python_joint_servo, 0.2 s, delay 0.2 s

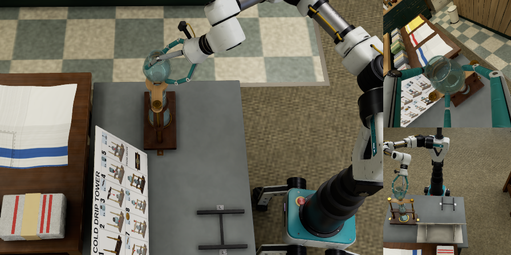R joints 102 51 -77 100 -116 79 20, 714 -212 381, 69 -2 -72, -64 -47 -60, 85, tips 0 -48 198, 42 25 199, -43 26 199. Torso joints 305. Camera 561 590 1614, 2 -44 -90, -99 -10 3
arm.servo_j([1.775, 0.897, -1.341, 1.741, -2.021, 1.384, 0.349])
arm.gripper.move(0.085)
arm.move_thumb(0.000, -0.048, 0.198)
arm.move_index(0.042, 0.025, 0.199)
arm.move_middle(-0.043, 0.026, 0.199)
torso.move(0.305)

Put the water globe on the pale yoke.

arm.servo_j([1.773, 0.893, -1.341, 1.741, -2.030, 1.380, 0.355])
arm.gripper.move(0.071)
arm.move_thumb(0.000, -0.026, 0.195)
arm.move_index(0.013, 0.008, 0.193)
arm.move_middle(-0.011, 0.008, 0.192)
